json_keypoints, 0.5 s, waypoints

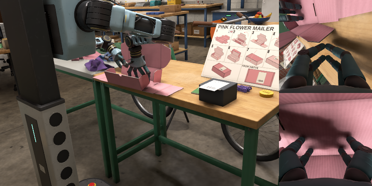R 441 -39 837, 11 -1 -99, 4 100 0, 103, tips 18 -59 130, 19 60 130, -19 44 133, -19 -43 133. L 561 183 858, 7 -77 -63, 16 63 -76, 0, tips 18 6 132, 19 -8 131, -19 -6 132, -19 7 132. Base. Camera -555 -1031 1282, 66 67 -35, 69 -72 -7
{"right": {"points": [427.5, -38.6, 955.8, 438.5, -100.9, 836.8, 443.7, 21.9, 836.4], "thumb": [18.1, -58.9, 130.1], "index": [18.6, 60.2, 129.8], "middle": [-18.6, 43.9, 132.6], "ring": [-18.6, -43.1, 132.8]}, "left": {"points": [552.3, 276.0, 933.4, 562.3, 189.7, 850.1, 559.0, 177.0, 865.2], "thumb": [18.1, 6.0, 131.6], "index": [18.6, -8.0, 131.5], "middle": [-18.6, -6.4, 132.0], "ring": [-18.6, 7.2, 131.8]}, "base": [0.0, 0.0, 0.000]}

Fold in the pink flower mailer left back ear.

{"right": {"points": [426.8, -39.5, 944.8, 439.0, -94.3, 825.8, 443.9, 13.5, 825.6], "thumb": [18.6, -53.7, 131.1], "index": [18.6, 52.6, 131.8], "middle": [-18.6, 52.6, 131.6], "ring": [-18.6, -53.1, 131.6]}, "left": {"points": [497.5, 275.0, 934.2, 507.9, 188.7, 850.8, 504.7, 176.1, 865.9], "thumb": [18.1, 2.5, 129.4], "index": [18.6, -2.0, 128.7], "middle": [-18.6, 1.2, 128.9], "ring": [-18.6, -0.8, 128.5]}, "base": [0.1, -0.2, 0.000]}
